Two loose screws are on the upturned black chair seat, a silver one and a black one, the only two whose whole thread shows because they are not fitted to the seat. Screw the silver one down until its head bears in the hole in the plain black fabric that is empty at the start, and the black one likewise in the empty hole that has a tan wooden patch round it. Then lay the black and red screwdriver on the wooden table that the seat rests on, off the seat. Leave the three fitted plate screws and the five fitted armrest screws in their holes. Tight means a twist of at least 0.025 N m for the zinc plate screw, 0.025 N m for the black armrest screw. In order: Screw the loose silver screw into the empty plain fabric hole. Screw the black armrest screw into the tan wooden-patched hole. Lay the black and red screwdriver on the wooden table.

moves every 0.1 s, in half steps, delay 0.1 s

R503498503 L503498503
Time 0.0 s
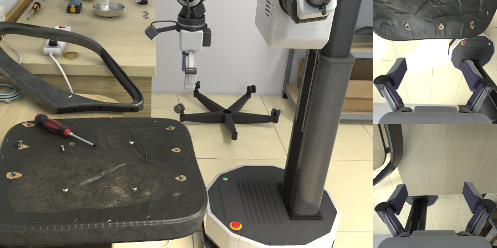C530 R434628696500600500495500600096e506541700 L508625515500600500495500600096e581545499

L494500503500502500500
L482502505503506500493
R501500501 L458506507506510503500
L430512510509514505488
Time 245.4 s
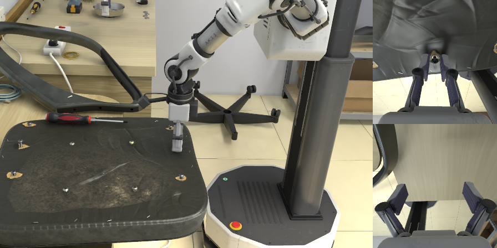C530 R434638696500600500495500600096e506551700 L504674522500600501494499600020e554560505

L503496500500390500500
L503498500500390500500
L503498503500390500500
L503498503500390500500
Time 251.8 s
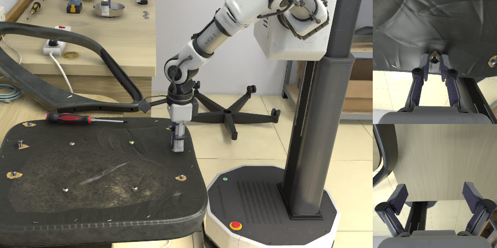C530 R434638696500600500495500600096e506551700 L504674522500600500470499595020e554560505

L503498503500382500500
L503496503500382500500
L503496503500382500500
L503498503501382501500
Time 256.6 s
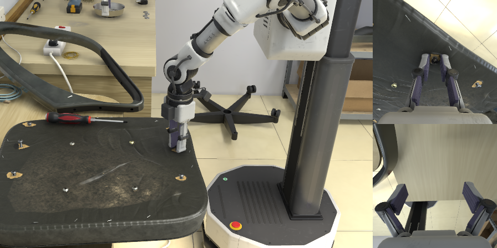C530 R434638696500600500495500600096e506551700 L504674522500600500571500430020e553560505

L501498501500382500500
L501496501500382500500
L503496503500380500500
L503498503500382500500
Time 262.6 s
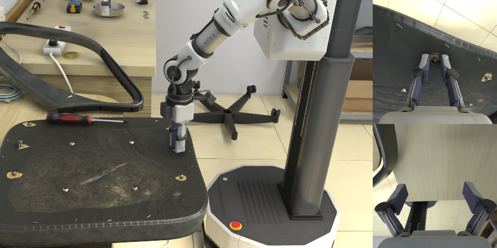C530 R434638696500600500495500600096e506551700 L504675522500600500554500416020e553560505

L503498503500382500500
L503498503500382500500
L501498501499382499500
L501498501499382499500
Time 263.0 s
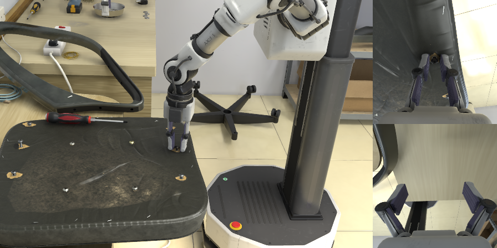C530 R434638696500600500495500600096e506551700 L504674521500600501599500489020e553560505

L503498503500382500500
L504496501500382500500
L504496501500382500500
L501498501500384500500
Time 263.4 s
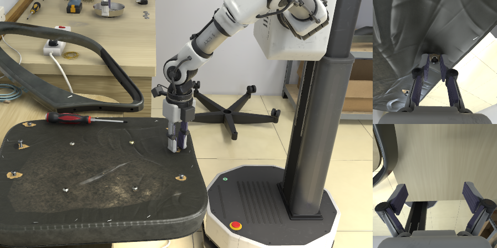C530 R434638696500600500495500600096e506551700 L504674521501600501572499570020e553560505

L501498501500382500500
L503498503500380500500
L503498503500382500500
L504498501500382500500
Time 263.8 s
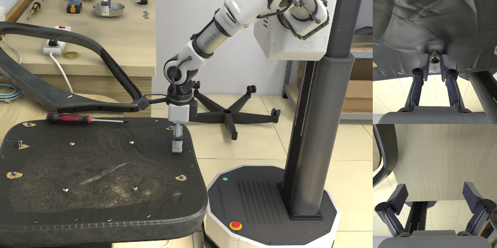C530 R434638696500600500495500600096e506551700 L504674522500600501491499600020e553560505

L504498501500382500500
L503498503500382500500
L501498501500382500500
L501498501500382500500
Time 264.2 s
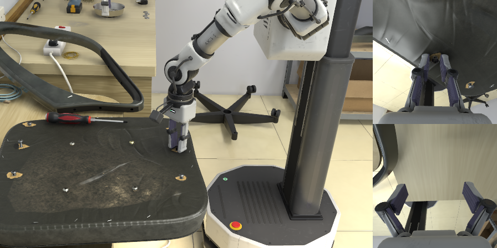C530 R434638696500600500495500600096e506551700 L504674522500600501417499556020e553560505

L504496501500382500500
L504496501500382500500
L501498501499384501500
L501498501499390501500
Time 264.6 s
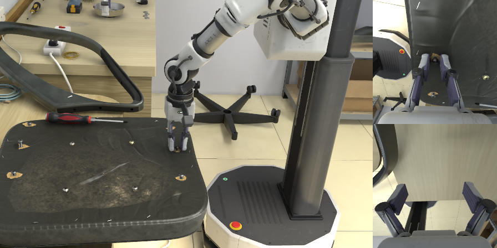C530 R434638696500600500495500600096e506551700 L504674521500600500404500472020e554560505

L503498503500430500500
L503498503500476500500
hold
hold
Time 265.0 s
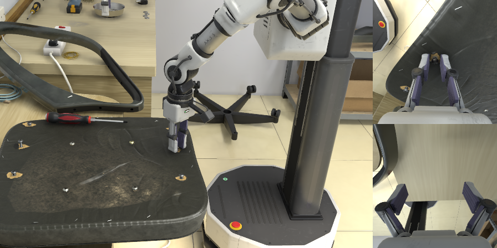C530 R434638696500600500495500600096e506551700 L504674522500600500431500427020e553560505

L503496500500550500487
L503496500500598500500
L503498503500616500500
L503498503500618500500
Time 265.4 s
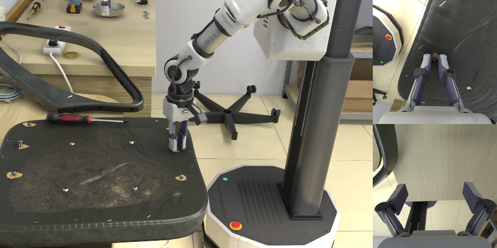C530 R434638696500600500495500600096e506551700 L504674521500600500410500456012e553560505

L503498503500618500500
L503498503500618500500
L503498503500618500504
L504498501500620500500
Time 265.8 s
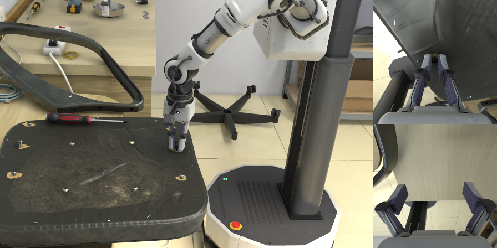C530 R434638696500600500495500600096e506551700 L504674521500600500409499541012e554560505

L504498501500618500500
L504498501500618500500
L504498501499618499500
L504498501497620500500
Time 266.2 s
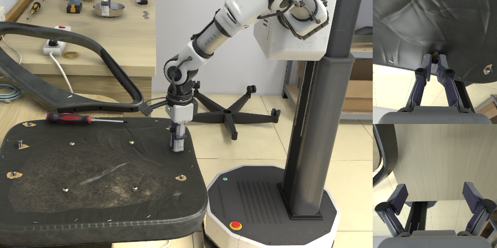C530 R434638696500600500495500600096e506551700 L504674521500600501474499597012e554561504

L504498501499618501500
L504498501500618500500
L504498501499618499500
L504498501499618499500
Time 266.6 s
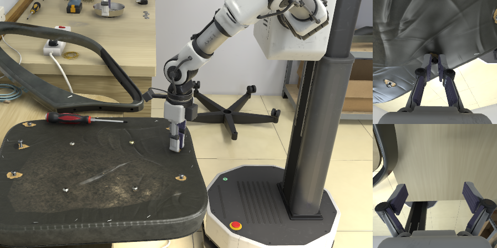C530 R434638696500600500495500600096e506551700 L504674522500600501559499581012e553560505

L504498501500620500500
L506498500499618501500
L504498498499618501500
L503498500499618499500
